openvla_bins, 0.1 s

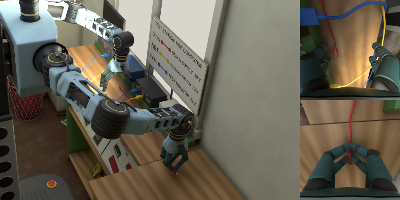R 79 230 1620, -10 80 60, 91 -17 39, 0, tips 19 -3 131, 19 6 132, -19 10 130, -19 -10 130. L -151 -64 1959, -19 81 55, -89 9 -45, 97, tips 19 57 131, 19 -56 131, -19 -57 131, -19 56 131. Base. Camera 1168, 10 -80 -59

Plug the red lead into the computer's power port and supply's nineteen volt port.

128 128 128 128 128 128 0 128 128 128 128 128 128 128 128 128 128 128 128 128 131 131 128 128 128 223 128 128 128 128 128 128 128 128 128 128 128 128 128 128 128
